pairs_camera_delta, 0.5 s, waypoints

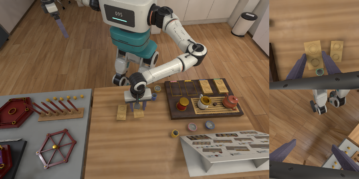R -460 -383 852, 4 55 83, 52 70 -49, 128. L 20 110 766, 3 56 83, -99 11 -4, 55. Base. Camera 783, -3 -55 -83

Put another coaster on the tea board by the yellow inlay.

R: position x=+1 y=+0 z=+0 | L: position x=+165 y=-101 z=-11 rotation rx=+0.4 ry=+1.4 rz=+1.7 grip=-10 | base forward=+0 left=+0 turn_left=+0.0
